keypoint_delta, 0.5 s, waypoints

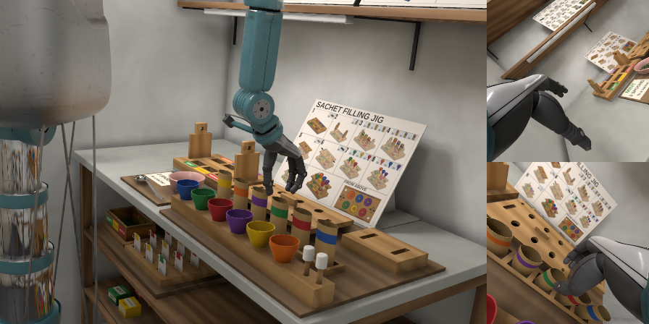R 109 363 1147, 0 100 0, 83 0 56, 42, tips 15 18 125, 21 75 126, 4 75 125. L -472 258 1691, 50 86 14, -83 51 -23, 96, tips 15 12 123, 21 -106 124, 4 -106 125. Base. Camera 495, 2 26 97, 100 -7 0

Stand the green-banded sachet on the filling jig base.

R500508499504500502497500497t500500500i500499500m500500500 L500500500 B500500500
